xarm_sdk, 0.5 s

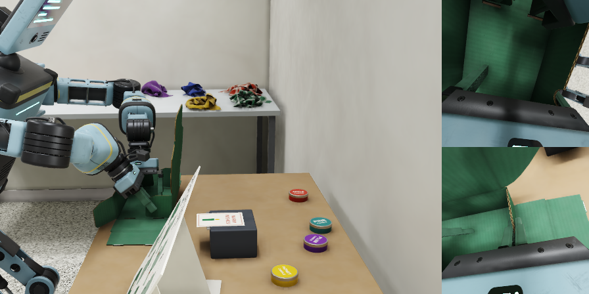R 528 -115 39, 59 0 -81, 1 -100 1, 2. L 476 5 16, 2 -29 -96, -100 -1 -2, 109. Base. Camera 729 -1391 582, -1 96 -28, 100 0 -1
right.set_servo_cartesian([528.1, -115.2, 38.8, 179.5, -36.0, 0.9])
right.set_gripper_position(18)
left.set_servo_cartesian([475.8, 4.8, 15.6, -178.7, -16.7, -89.8])
left.set_gripper_position(845)
base.move(0.0, 0.0, 0.0)

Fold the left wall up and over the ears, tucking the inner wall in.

right.set_servo_cartesian([532.9, -114.9, 27.4, 179.5, -34.7, 1.3])
right.set_gripper_position(1)
left.set_servo_cartesian([470.4, 8.2, 94.2, -182.2, -15.9, -89.7])
left.set_gripper_position(827)
base.move(0.4, 0.1, 0.0)
